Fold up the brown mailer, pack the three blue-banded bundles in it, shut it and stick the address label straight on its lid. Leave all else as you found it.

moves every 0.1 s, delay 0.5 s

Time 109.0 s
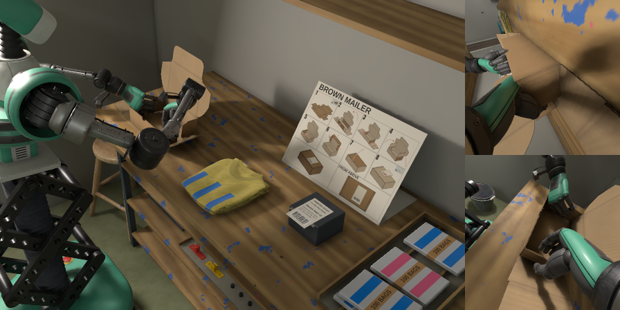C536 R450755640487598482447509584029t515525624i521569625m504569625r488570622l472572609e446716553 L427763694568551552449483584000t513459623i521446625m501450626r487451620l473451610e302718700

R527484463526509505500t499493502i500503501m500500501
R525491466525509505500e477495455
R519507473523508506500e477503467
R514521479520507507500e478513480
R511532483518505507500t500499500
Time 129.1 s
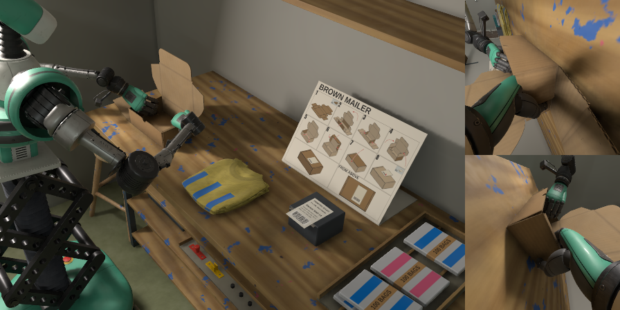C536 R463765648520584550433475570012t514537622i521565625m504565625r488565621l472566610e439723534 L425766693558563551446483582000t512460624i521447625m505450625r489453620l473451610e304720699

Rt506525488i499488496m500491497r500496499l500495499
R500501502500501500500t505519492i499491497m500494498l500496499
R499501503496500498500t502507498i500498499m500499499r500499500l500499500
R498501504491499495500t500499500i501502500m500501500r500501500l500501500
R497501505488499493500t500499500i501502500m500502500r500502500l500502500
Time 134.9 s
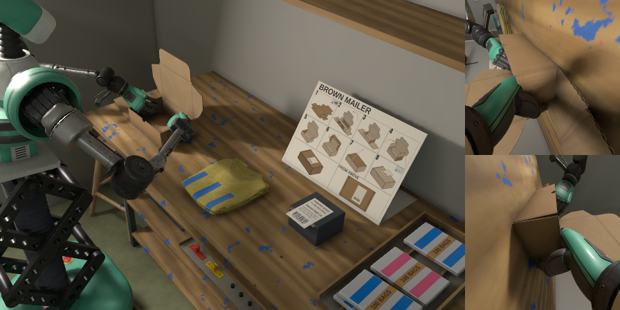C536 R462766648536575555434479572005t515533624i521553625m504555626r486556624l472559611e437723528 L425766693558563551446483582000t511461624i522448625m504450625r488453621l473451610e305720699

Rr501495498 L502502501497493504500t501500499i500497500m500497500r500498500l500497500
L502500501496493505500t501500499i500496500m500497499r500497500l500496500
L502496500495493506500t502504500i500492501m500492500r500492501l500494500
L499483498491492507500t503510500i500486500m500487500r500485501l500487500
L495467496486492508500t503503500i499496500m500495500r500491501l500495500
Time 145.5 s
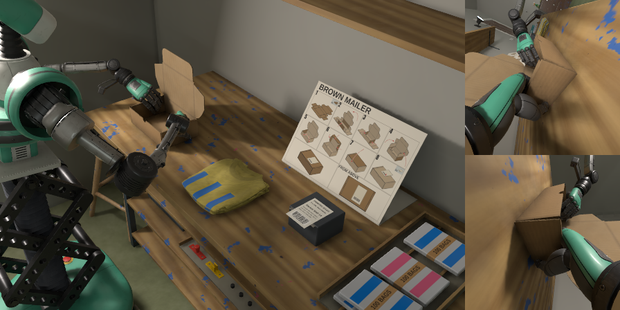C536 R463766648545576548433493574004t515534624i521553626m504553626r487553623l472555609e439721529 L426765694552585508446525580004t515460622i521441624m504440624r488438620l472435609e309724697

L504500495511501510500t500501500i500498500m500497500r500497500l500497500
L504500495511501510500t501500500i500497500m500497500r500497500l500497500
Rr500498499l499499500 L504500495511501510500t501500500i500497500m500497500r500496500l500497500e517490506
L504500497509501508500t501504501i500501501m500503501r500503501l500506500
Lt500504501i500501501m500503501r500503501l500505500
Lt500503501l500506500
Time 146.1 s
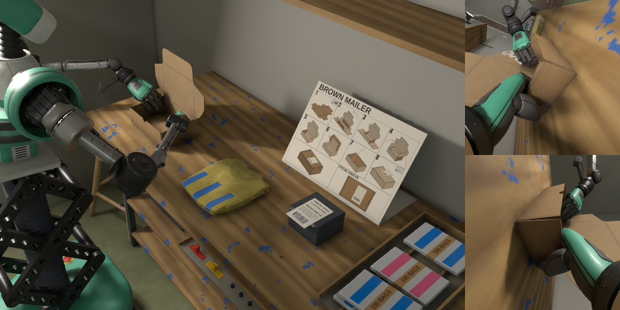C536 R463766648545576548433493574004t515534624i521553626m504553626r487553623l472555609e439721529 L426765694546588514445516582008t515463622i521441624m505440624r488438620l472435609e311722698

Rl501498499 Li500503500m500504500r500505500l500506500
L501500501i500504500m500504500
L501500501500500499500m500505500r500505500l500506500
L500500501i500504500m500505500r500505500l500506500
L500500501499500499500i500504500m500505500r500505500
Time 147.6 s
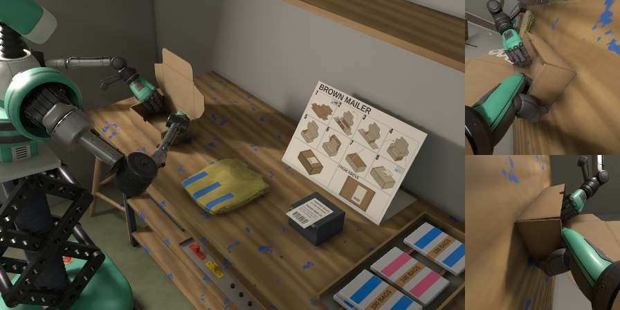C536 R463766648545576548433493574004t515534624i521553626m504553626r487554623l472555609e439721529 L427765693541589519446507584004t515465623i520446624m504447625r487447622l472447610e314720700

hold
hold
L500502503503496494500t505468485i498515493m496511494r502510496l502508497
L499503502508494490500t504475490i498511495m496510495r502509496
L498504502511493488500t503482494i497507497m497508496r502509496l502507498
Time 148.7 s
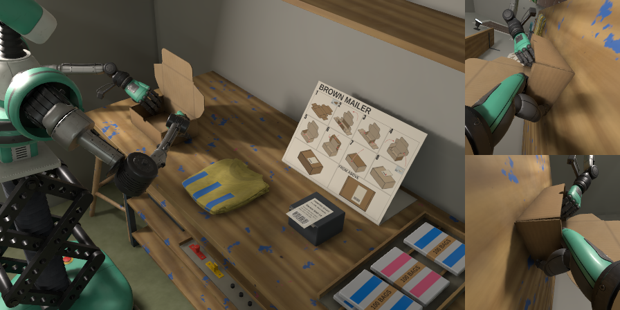C536 R463766648545576548433492574004t515534624i521553626m504553626r487554623l472555609e439721529 L426765693558580518445521581004t515466623i522447625m505446626r486445624l471442611e305723697

Li500504499
Lt501492498r501507497
hold
L499511503502499497500i500503499
Lt501493498
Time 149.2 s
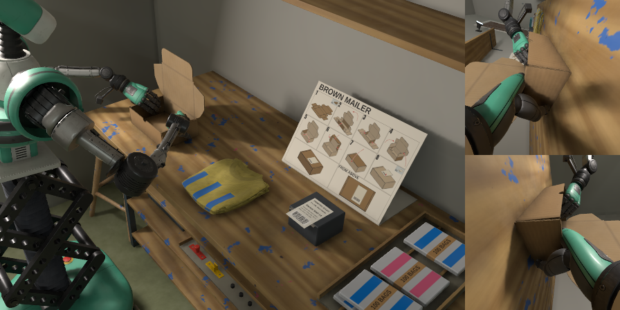C536 R463766648545576548433492574004t515534624i521553626m504553626r487554623l472555609e439721529 L426766693561576523444520580005t515466624i521447625m504446626r486444624l472441610e303724696

hold
L499512503
Rt500521492m501493496l501499500 L499514503
L499516503
L499518503
L499519503
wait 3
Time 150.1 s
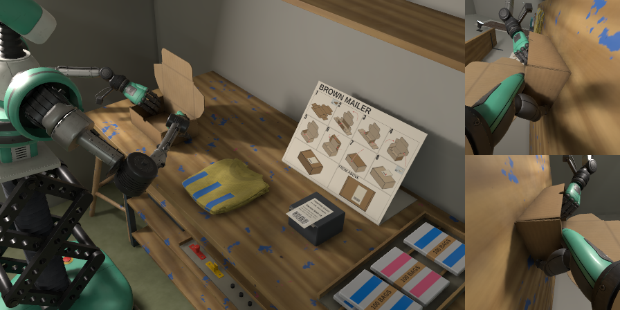C536 R463766648545576548433492574004t515534624i521553626m504553626r487554623l472555609e439721529 L426766693561575523444521580005t514466624i521446625m504445626r486444624l471440611e303724696

R500504498500501499500t500516494i499491496m500495497r500498500 L499516503506500499500t502491498i499504499
R499502496498502500500t500505498i500497499m500498499r500499500l500499500 L499514502509500502500t503484495i499507497m500506497r502508497l501506498e500497503
R499499495497502501500t500499500i500501500m500501500r500500499l500501500 L500512502511500503500t503482494i499509496m501507497e501495504
R498497495497501502500t500498500r500501499 L500510502510500502500t503481494i500510496m501509497e501496503
R498494495497501502500t500498500i500501499m500501499r500502499l500502500 L499509503507500501500m501508497
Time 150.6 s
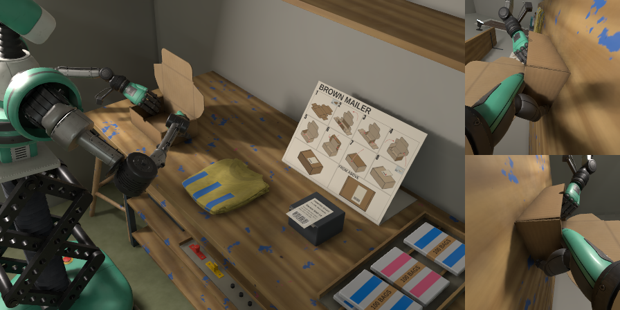C536 R463766648545575548433492574004t515534624i521553626m505554626r487554623l472555610e439721529 L426766693561576524443521580005t513467624i521447625m504445626r486444624l471440611e303724696

R498491496496502504500t500497500i500501499m500501499r501502500l500502500 L499509503504499500500r501507497
R499477497492505509500t500494500i500505499m500506499r501505500l499507500
R500463499488508514500t500489501i500513499m500512499r501513498l501514499e514484512
R500455499487510517500i499516498m500514498r501512498l501513499e515481515
R502457497488512517500i499511499m500513498r502510498l501509498 Lt502480493r500503499
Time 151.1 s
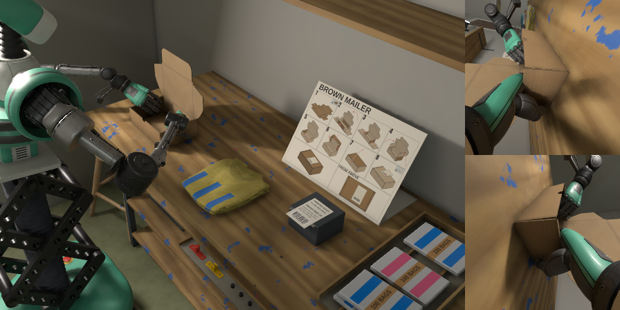C536 R462765647544578544435494576008t515533624i521556626m505556626r486556623l472557610e440720529 L426766693557576531443510582004t514465624i521446625m504446626r487445624l471443610e305722698

R503465493492516516500t500499500i500503500m499505500r501507498l502506498
R504474489496520514500i500498501m499499501r500501500l500501500
R505478487498522512500m500496501r499498500l500498501
R506478487498522512500r499496501
R506478487498522512500
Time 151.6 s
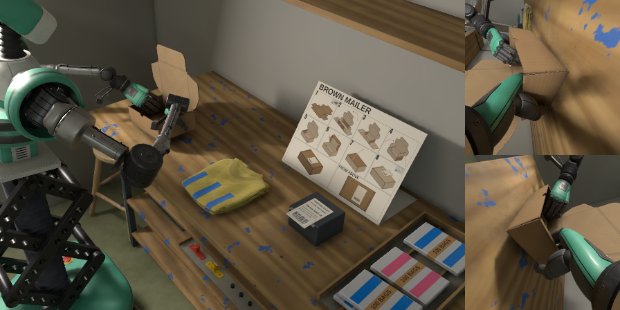C536 R460753645533590528443495582031t515523624i521569625m505569625r487570622l472573610e444715532 L426766693558575533443508582004t515466624i521447625m505447626r488448622l472446609e304722698

R506479488499521511500r500499500
R504486493499514507500
R502495498
hold
hold
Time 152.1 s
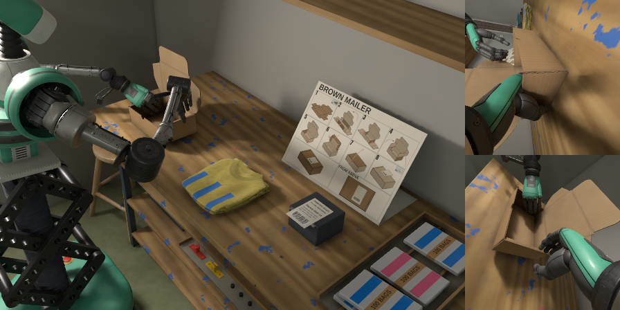C536 R461739638517598513475492596034t515522624i521571625m504572625r487573621l473575609e446709530 L426766693558574534443507582004t515466624i521447625m505447626r487447623l472446609e304721698

hold
Lt501480492
R501502502
hold
R500502502
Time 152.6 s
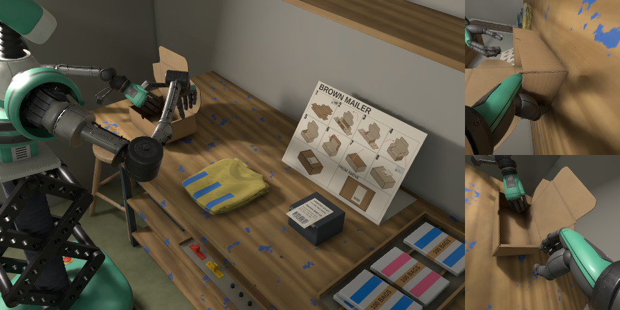C536 R462733634509599509495491600034t515522624i521571625m504571625r487572621l473574609e446706527 L426766693557574534443507582004t515466624i521447625m505447626r487447623l472446609e304721698

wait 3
R515503479500505501500t500494500i500506500m500506500r500506500l499506500 L497506501499499503500t500490497i499505498m500503499r500502499
R530505457499511502500t500488500i500512500m500512500r500512500l499511500 L494502500498499504500t500499500i500501500m500501500r500501500
R539505443499514503500t500484500i500516500m500516500r500515500l500513500 L493499498498498505500t500501500i500499500m500499500r500499500l500499500
R537504442499513503500t500482500i500517500m500517500r500517500l501512498 L492496496498498505500t501501500i500499500m500499500r500498500l500498500
R537504442499513502500t500482500i500517500m500517500r500515500l501512496 L493493496497498505500t501501500i500498500m500498500r500497500l500498500
R537505443498514502500t501483499i500517499m500517500r500514500l500511495 L494487496496498506500t501502500i500497500m500497500r500497500l500497500
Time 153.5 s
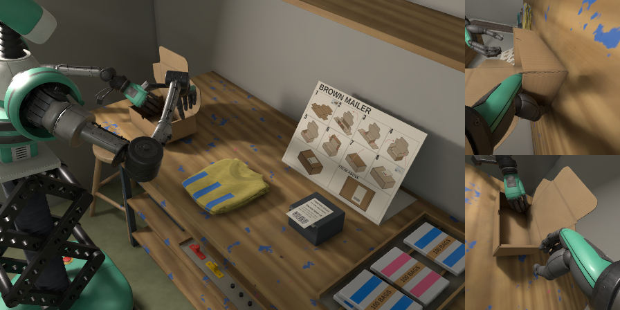C536 R462733634509599509495491600034t515522624i521571625m504571625r487572621l473574609e446707527 L426766693557575534443507582004t515466624i521447625m505447626r487447623l472446609e304721698

R538505443498514502500t501483496i500516496m500517497r500518497l499515492 L496474497493496511500t500508499i500489499m500488499r501492499l500488500
R537505443498513502500t500483493i500516493m500517494r500519494l499517490 L498459498488493516500t500501500i500495500m500495499r501494499l500494500
R538505443499513502500t499487493i500511493m500513493r500515493 L498453500485489518500t500504500i500493500m500493499r501492499l500491500
R537506443499513502500 L495457502485486517500t500508501i500491501m500491500r500490499l500490500
R537505443498514502500t500497498 L491466505485483515500t500514500i500486500m500486500r500490500l500487500
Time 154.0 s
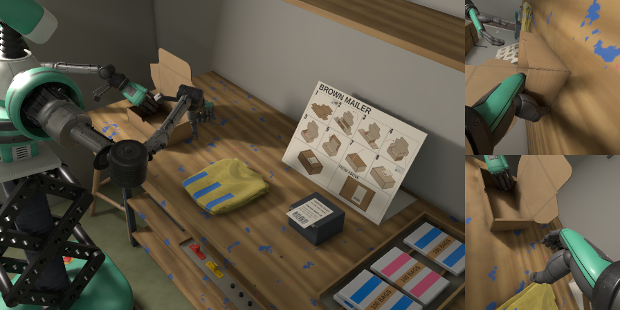C536 R478736609506600507516492598079t514500625i521594626m504594626r487594622l474591609e439696507 L423765692551580533440506580009t514469624i521445625m504445626r487445623l472444609e303720699

R536505443498514502500l499504497 L487472507486480513500t500510500r500489500l500489500
R536505443498513502500m500501500 L485476509486479512500t501503500r500492500
R536505442498513502500l499504497 L483477509487479511500l500497500
R537505443498513502500l499504497 L478481511489480509500
R534505447498513502500l499504497 L470486514492480506500
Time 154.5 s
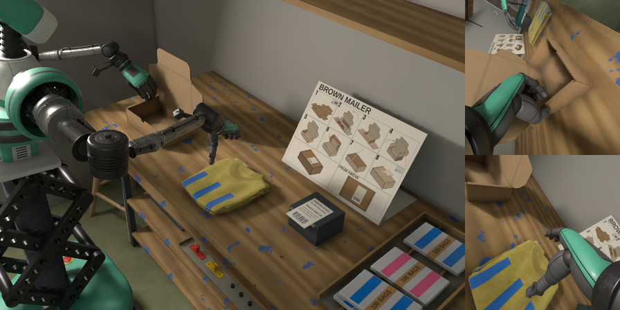C536 R497738581504600504538495592096t514477617i521615619m504617619r487617615l473608599e431680496 L420748691526594521428505569026t515475624i521434625m504434625r488434622l472432609e310714703

R521503466499508501500l499504497 L460491518495481503500
R508501486l500502498 L452496521498482502500
R500500499 L448498522499483501500
L449499522500483500500
L450498522500483500500
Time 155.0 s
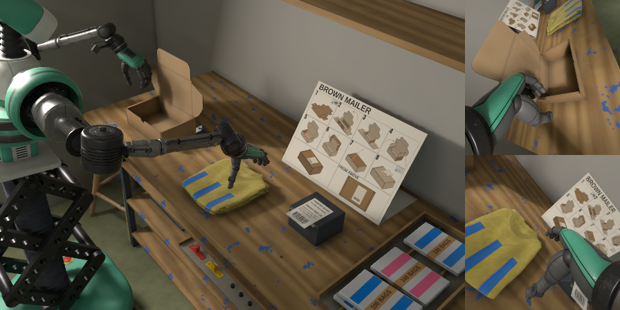C536 R515740552501600501559499581096t515476617i521617617m504619618r487618614l472612597e429677495 L411736694503600503408501539045t515483625i521423625m504423625r487422622l473421609e308709705

L450498522500483501500e457422474
L449498522500483501500e466428467
L449498523500483500500
L448499523500483501500
L452498522500484501500
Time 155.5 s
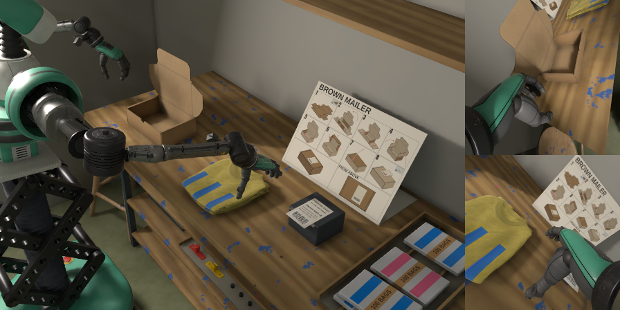C536 R521741543500600500564500577096t515476617i521617617m504619618r487618614l473613596e430679495 L389733704500600499400501509045t515483625i521423625m504423625r487422622l473420609e281691703

L469498514500489501500
L487499506
hold
hold
hold
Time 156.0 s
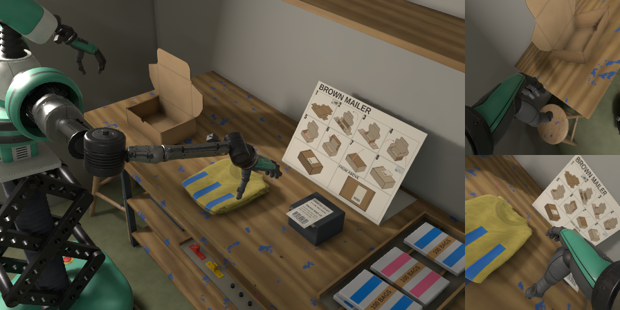C536 R521741543500600500564500577096t515476617i521617617m504619618r487618614l473613596e430679495 L364732715501600499402500479045t515483625i521423625m504423625r487422622l473420609e264658686

hold
hold
R499498498 L500499499
hold
L499499500
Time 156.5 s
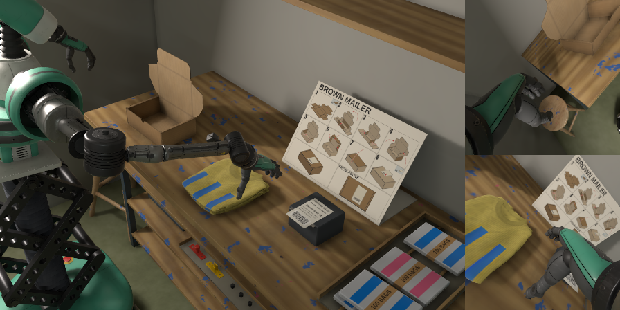C536 R521741543500600500564500577096t515476617i521617617m504619618r487618614l473613596e430679495 L356732718500600499405500470045t515483625i521423625m504423625r487422622l473420609e261653680

hold
hold
hold
hold
B500496500
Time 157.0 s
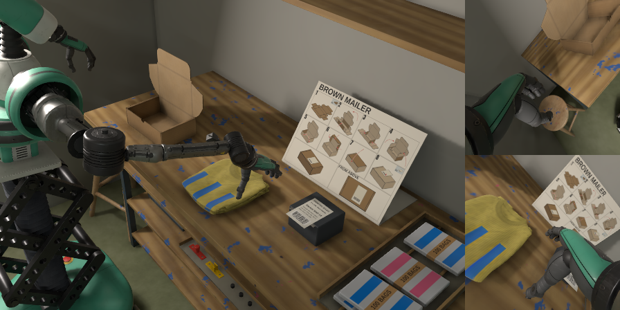C536 R520740543500600500564500577096t515476617i521617617m504619618r487618614l473613596e430678495 L356731718500600499405500470045t515483625i521423625m504423625r487422622l473420609e261653680

B501489500
B501480500
L502499497500500500500 B502473500
B502466500
B502460501
B502454501
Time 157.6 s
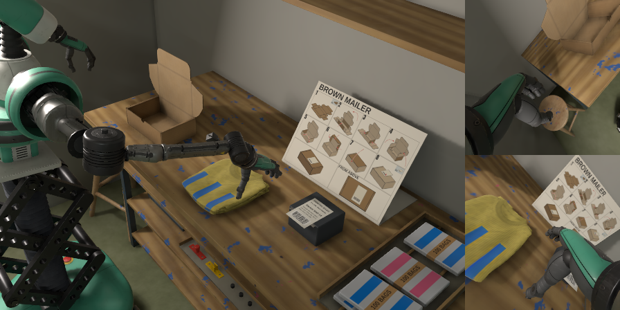C536 R521740543500600500564500577096t515476617i521617617m504619618r487618614l473613596e430678495 L355732718500600499405500470045t515483625i521423625m504423625r487422622l473420609e261653680

B503450501
B503445500
B503441500
B504437500
B504435500
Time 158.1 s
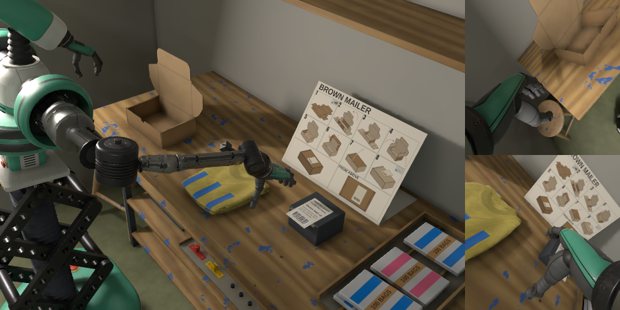C536 R531740531500600500564500577096t515476617i521617617m504619618r487618614l473613596e439678484 L366732706500600499405500470045t515483625i521423625m504423625r487422622l473420609e270653669

B504434501
B504434501
L500499500 B504434501
B503435500
B503438500
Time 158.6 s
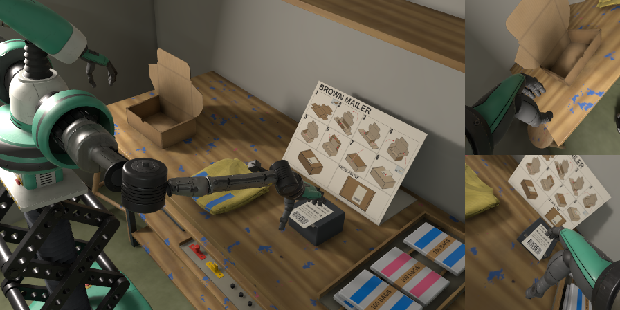C536 R550740509500600500564500577096t515476617i521617617m504619618r487618614l473613596e458678463 L385732684500600499405500470045t515483625i521423625m504423625r487422622l473420609e288653648

B503441500
B503445500
B503450501
B503455501
B503461501
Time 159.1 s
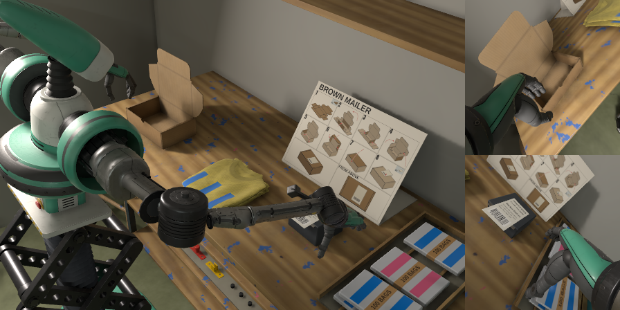C536 R572740484500600500564500577096t515476617i521617617m504619618r487618614l473613596e480678439 L406731659500600499405500470045t515483625i521423625m504423625r487422622l473420609e310653623

B502467500
B501475500
B501481500
B501489500
hold
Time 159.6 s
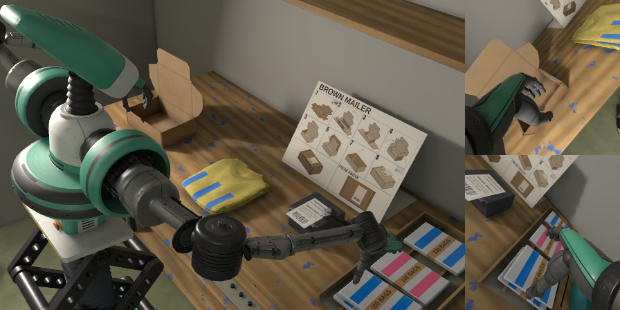C536 R589740465500600500564500577096t515476617i521617617m504619618r487618614l473613596e497678419 L423731639500600499405500470045t515483625i521423625m504423625r487422622l473420609e327653603

hold
hold
hold
hold
hold
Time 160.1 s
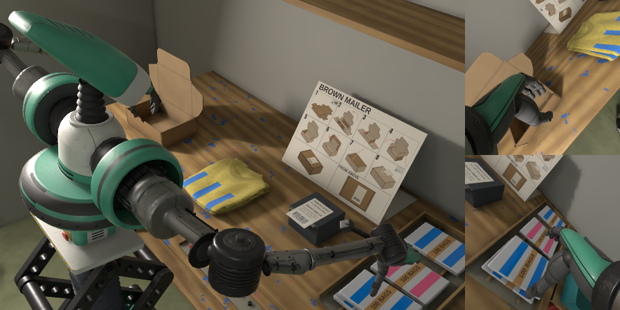C536 R596741457500600500564500577096t515476617i521617617m504619618r487618614l473613596e505678410 L430731631500600499405500470045t515483625i521423625m504423625r487422622l473420609e335653594

hold
hold
R497517498500505500500
R495534495500509500500
R494544495500509500500
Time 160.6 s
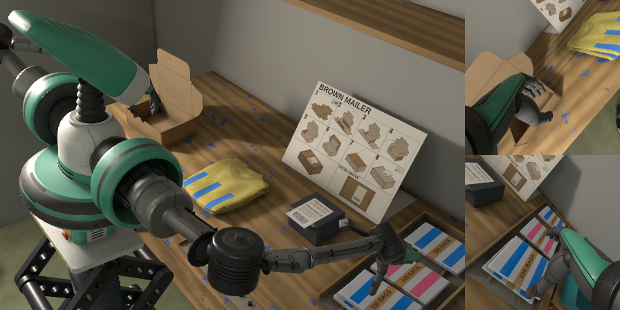C536 R596740458500600500564500577096t515476617i521617617m504619618r487618614l473613596e505678410 L430731632500600499405500470045t515483625i521423625m504423625r487422622l473420609e335653594

R497540496500506499500
R498534499
R499527500t500501501i500498502m500497502r500498502l499492506
R499515500500500500500t500509505i500492505m500491505r500493505l500486509
Rt500512507i500488507m500488507r500489507l500486509
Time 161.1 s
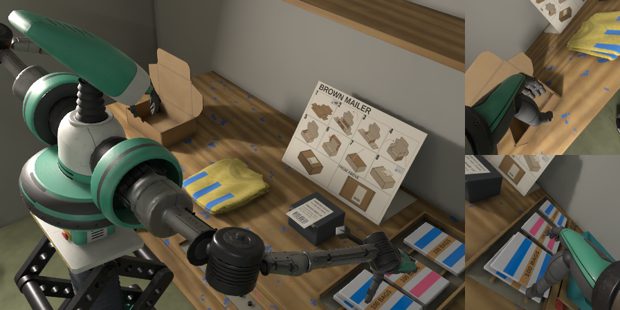C536 R595749457500600500570500572096t515476617i521617617m504619618r487618614l473613596e505678409 L430731632500600499405500470045t515483625i521423625m504423625r487422622l473420609e335653594

R500500500t500507504i500487506m500488505r500488505l500495503
Rt500498498i500501499m500488503r500487503l499498501
Rt500513505i500494502m500500499r500499500l499504498
Rt500531508i500490503m500499499r501498501
Rt501546508i500481505m500496500r501497501l500503498
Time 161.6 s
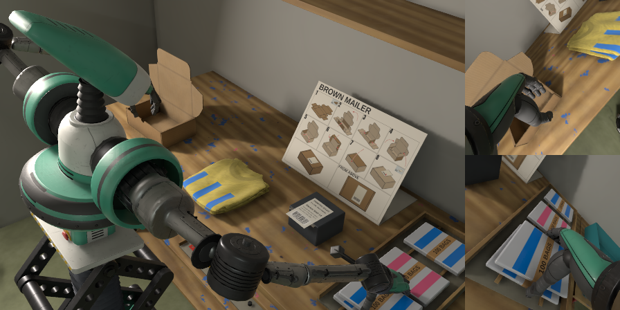C536 R594762456500600500572500569096t515478619i521613620m504613622r487614618l473602604e506682410 L430731632500600499405500470045t515483625i521423625m504423625r487422622l473420609e335653594

Rt501547507i499479505m500491501r500494502
R501502501
Rm500490502r500493502
Rt500544506
Ri500478506
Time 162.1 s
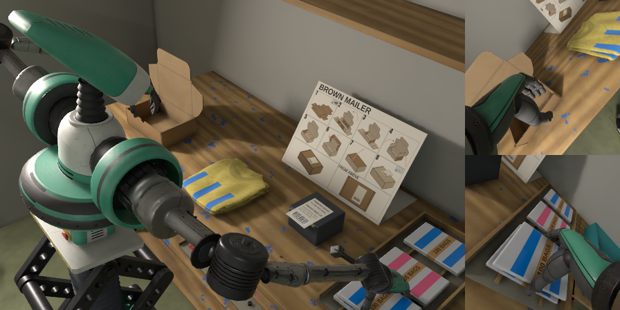C536 R594762456500600500572500569096t515480620i521609622m504607624r487607621l472602604e506682410 L429731632500600499405500470045t515483625i521423625m504423625r487422622l473420609e335653594

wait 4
R501501501
R501496501
R500483501
R499468502t499542506i499476506
R492453503r501495501
R484447507
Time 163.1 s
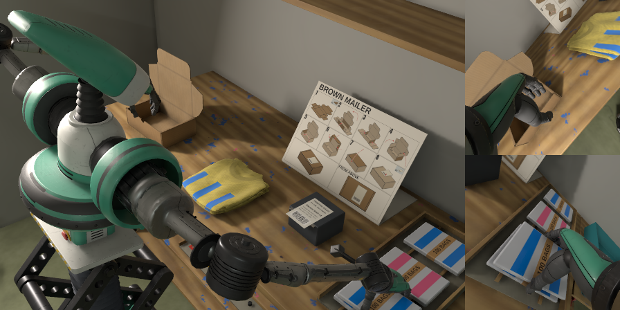C536 R594761456500600500572500569096t515482621i521610622m504607624r487607621l472602603e506682410 L429731632500600499405500470045t515483625i521423625m504423625r487422622l473420609e335653594

R476455518
R469471532
R463487546
R460495553
R459499557501501501500
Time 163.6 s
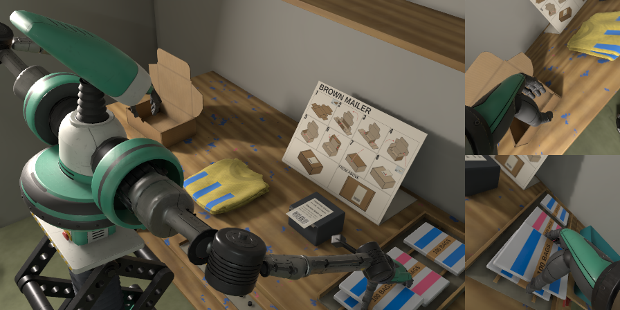C536 R593751457500600500572500569096t515483621i521610622m504608624r487607621l472602603e504676409 L430731632500600499405500470045t515483625i521423625m504423625r487422622l473420609e335653594

R458499558
R458499558e512501510
R459499556e515516507
R468499544e514526503
R478498532e511531500
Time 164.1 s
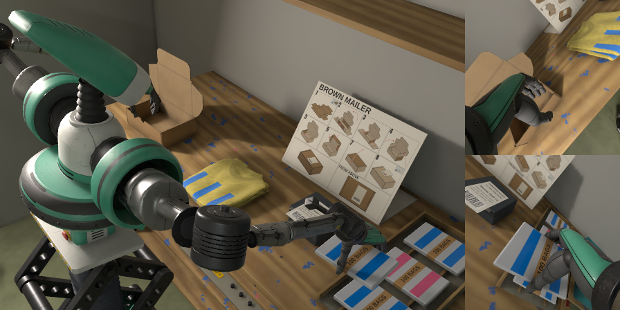C536 R577739473501600499572500569096t515483621i521610622m504608624r487608621l472602603e499661408 L430731632500600499405500470045t515483625i521423625m504423625r487422622l473420609e335653594

R483500524t500541506i499475506m501489501
R484500522e506569498
R483500522500501500500e502594506
R477500531e504596524
R469500544
